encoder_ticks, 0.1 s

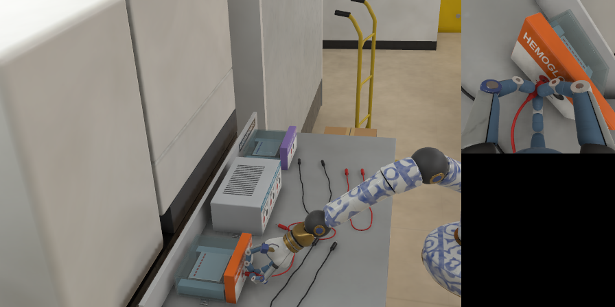R joints -51 50 -29 80 31 5 78, 707 358 49, 74 22 -63, 36 -93 10, 9, tips 0 -14 132, 7 4 128, -14 7 133. Torso joints 509. Base. Camera 325 1571 1109, 28 -84 -47, -96 -28 -7
1464,2621,1716,2960,2398,2110,2935,9,0,-14,132,7,4,128,-14,7,133,509,0,0,2048

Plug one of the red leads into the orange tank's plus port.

1464,2617,1718,2966,2398,2107,2934,13,0,-16,132,10,6,128,-15,8,132,509,0,0,2048
